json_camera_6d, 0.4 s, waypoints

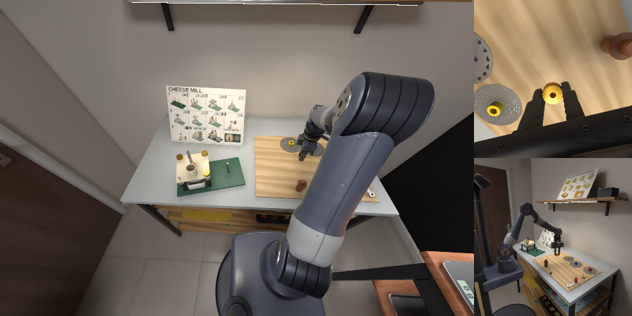R 303 -10 739, 1 63 78, -31 74 -59, 27. Base. Camera 680, 0 -62 -79
{"arm": {"position": [0.303, -0.010, 0.739], "rotation": [0.952, 0.235, -0.199, -0.308, 0.744, -0.593], "gripper": 0.027}, "base": [0.000, 0.000, 0.000]}

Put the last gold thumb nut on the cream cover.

{"arm": {"position": [0.201, -0.003, 0.710], "rotation": [0.989, -0.117, 0.093, 0.149, 0.774, -0.616], "gripper": 0.000}, "base": [0.000, 0.000, 0.000]}
